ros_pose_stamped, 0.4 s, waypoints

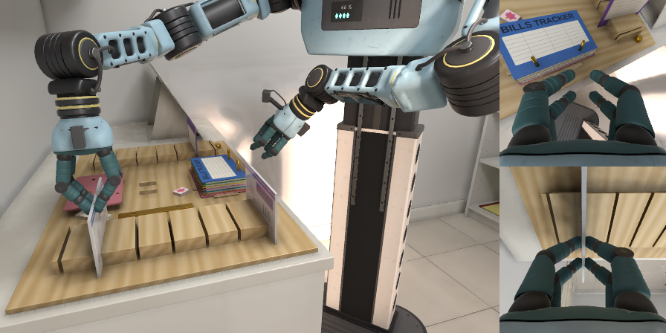R 610 -267 903, 9 11 -99, -77 64 0, 0, tips 19 -6 130, 19 8 130, -19 8 130, -19 -6 130. L 174 -219 886, 6 -70 -71, -91 -34 25, 19, tips 19 18 131, 19 -18 131, -19 -18 131, -19 18 131. Base. Camera 894 213 1140, -79 -51 -34, -54 84 -2
right_pose: {position: {x: 0.6102, y: -0.2672, z: 0.9031}, orientation: {x: -0.422, y: 0.904, z: 0.030, w: 0.064}}
right_gripper: {position: 0.0000}
right_thumb: {thumb_x: 0.0186, thumb_y: -0.0058, thumb_z: 0.1304}
right_index: {index_x: 0.0186, index_y: 0.0080, index_z: 0.1302}
right_middle: {middle_x: -0.0186, middle_y: 0.0077, middle_z: 0.1304}
right_ring: {ring_x: -0.0186, ring_y: -0.0062, ring_z: 0.1303}
left_pose: {position: {x: 0.1744, y: -0.2191, z: 0.8863}, orientation: {x: 0.786, y: -0.489, z: 0.227, w: 0.302}}
left_gripper: {position: 0.0195}
left_thumb: {thumb_x: 0.0186, thumb_y: 0.0176, thumb_z: 0.1307}
left_index: {index_x: 0.0186, index_y: -0.0181, index_z: 0.1308}
left_middle: {middle_x: -0.0186, middle_y: -0.0181, middle_z: 0.1308}
left_ring: {ring_x: -0.0186, ring_y: 0.0181, ring_z: 0.1311}
base: {forward: 0.0000, left: 0.0000, turn_left: 0.000}

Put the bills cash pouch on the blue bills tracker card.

right_pose: {position: {x: 0.6027, y: -0.2673, z: 0.9625}, orientation: {x: -0.421, y: 0.904, z: 0.046, w: 0.057}}
right_gripper: {position: 0.0002}
right_thumb: {thumb_x: 0.0186, thumb_y: 0.0291, thumb_z: 0.1020}
right_index: {index_x: 0.0186, index_y: -0.0382, index_z: 0.0828}
right_middle: {middle_x: -0.0186, middle_y: -0.0385, middle_z: 0.0819}
right_ring: {ring_x: -0.0186, ring_y: 0.0382, ring_z: 0.0841}
left_pose: {position: {x: 0.1743, y: -0.2190, z: 0.8864}, orientation: {x: 0.786, y: -0.489, z: 0.227, w: 0.302}}
left_gripper: {position: 0.0199}
left_thumb: {thumb_x: 0.0186, thumb_y: 0.0178, thumb_z: 0.1305}
left_index: {index_x: 0.0186, index_y: -0.0184, index_z: 0.1304}
left_middle: {middle_x: -0.0186, middle_y: -0.0184, middle_z: 0.1304}
left_ring: {ring_x: -0.0186, ring_y: 0.0181, ring_z: 0.1304}
base: {forward: -0.0001, left: 0.0002, turn_left: 0.000}
